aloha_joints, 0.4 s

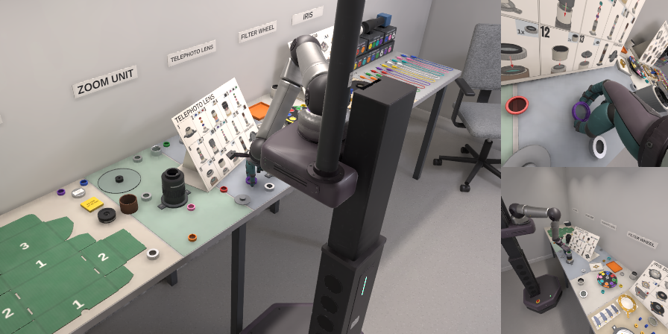R joints 43 91 25 110 20 -62 -28, 416 -111 15, 0 0 -100, 76 -65 0, 38, tips 15 20 124, 24 73 126, 6 72 125, -10 40 63, -21 39 57. Torso joints 909. Base. Camera -536 944 1056, 55 -61 -57, -72 -69 3
[0.749, 1.594, 0.441, 1.921, 0.357, -1.089, -0.489, 0.39, 0.015, 0.020, 0.124, 0.024, 0.073, 0.126, 0.006, 0.072, 0.125, -0.010, 0.040, 0.063, -0.021, 0.039, 0.057, 0.909, 0.000, 0.000, 0.000]

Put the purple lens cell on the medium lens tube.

[0.785, 1.482, 0.461, 2.016, 0.392, -1.073, -0.508, 0.24, 0.016, 0.035, 0.121, 0.023, 0.064, 0.124, 0.006, 0.064, 0.123, -0.010, 0.040, 0.059, -0.021, 0.040, 0.054, 0.912, 0.000, 0.000, 0.000]
